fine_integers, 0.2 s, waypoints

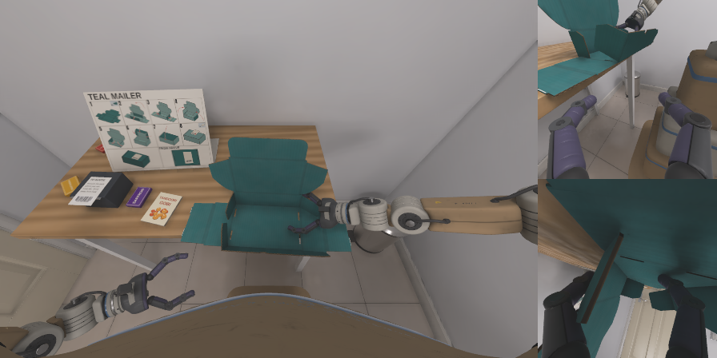R 377 -86 889, 31 78 -55, -95 20 -25, 92, tips 0 -55 146, 0 53 147. L 194 243 850, 42 -89 -20, -91 -42 0, 92, tips 0 54 146, 0 -54 147. Base. Head 0 52. Camera 88 1 1435, 62 0 -78, 0 -100 0
37669,-8554,88922,-14905,16091,5112,9165,0,-5475,14631,0,5350,14704,19371,24344,84980,17033,-10880,13900,9168,0,5428,14619,0,-5400,14677,0,0,0,5,9016

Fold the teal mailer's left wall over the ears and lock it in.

37800,-8814,87677,-15070,15995,4507,9275,0,-5352,14655,0,5549,14803,21097,24317,82969,17075,-10883,13899,9215,0,5444,14617,0,-5435,14674,8,-10,-1,4,9007
